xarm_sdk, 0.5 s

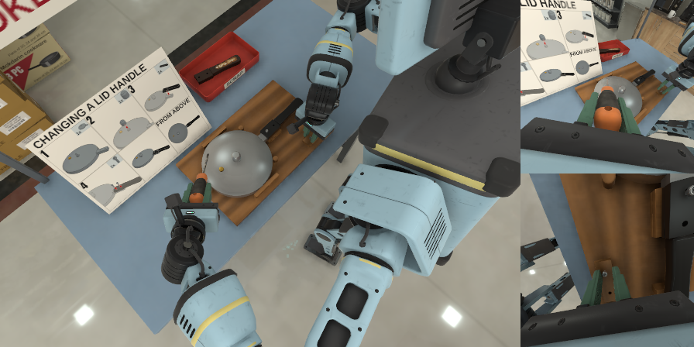R 284 6 26, 0 0 -100, 99 -16 0, 20. L 405 372 207, 47 -70 -53, -83 -56 1, 33. Base. Camera 147 487 952, 20 -29 -94, -83 -56 0
right.set_servo_cartesian([284.0, 6.5, 25.9, -179.9, 0.1, 81.0])
right.set_gripper_position(151)
left.set_servo_cartesian([405.2, 371.9, 207.0, 178.6, -57.8, -54.8])
left.set_gripper_position(253)
base.move(0.0, 0.0, 0.0)

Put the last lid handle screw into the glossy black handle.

right.set_servo_cartesian([284.0, 6.7, 26.2, -179.9, 0.1, 81.0])
right.set_gripper_position(0)
left.set_servo_cartesian([405.1, 371.9, 207.3, 178.6, -57.8, -54.8])
left.set_gripper_position(4)
base.move(-0.2, 0.1, 0.0)
